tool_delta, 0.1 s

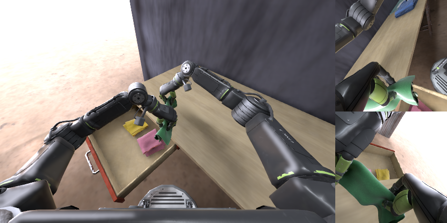R -4 450 462, 0 100 0, -100 0 0, 8, tips 22 24 124, 21 48 125, 3 45 125, -12 47 121, -28 87 110. L 1 448 288, 1 100 0, -100 1 1, 9, tips 9 -23 124, 21 -46 124, 8 -49 127, -13 -49 123, -28 -88 110. Base. Head 0 49. Camera 1358, 0 75 66, 100 0 0

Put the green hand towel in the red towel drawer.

R500501500500500500492t497534488i497481490m502492495r500501500l500501500 L500501500500500500491t509466488i498518491m496511494r501505498l500500500 B501497575
